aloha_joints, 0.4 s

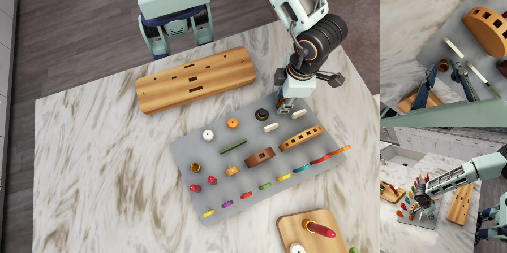R joints -30 51 -1 71 0 58 -45, 565 303 60, 0 0 -100, 96 -26 0, 45. Torso joints 438. Camera 811 76 700, -33 -11 -94, 16 97 -17
[-0.523, 0.891, -0.012, 1.244, 0.008, 1.011, -0.794, 0.33, 0.438]

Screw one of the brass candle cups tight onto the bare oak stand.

[-0.523, 0.903, -0.011, 1.247, 0.008, 0.994, -0.793, 0.33, 0.438]
